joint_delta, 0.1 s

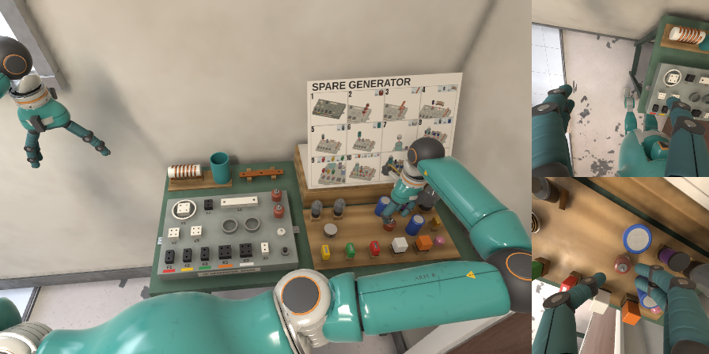R joints 111 129 -89 107 -74 84 -113, 341 -564 895, 0 0 -100, 41 -91 0, 39, tips 0 -29 145, 12 28 146, -12 28 147. L joints 147 71 -84 84 -62 110 -40, 507 216 1110, 0 0 -100, 0 -100 0, 126, tips 0 75 145, 12 -74 147, -12 -74 147. Torso joints 359. Base. Camera -87 -134 1621, 65 -11 -75, -18 -98 -1

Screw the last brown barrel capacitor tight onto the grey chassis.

R497496493497498488496501t500500500i500499500m500499500
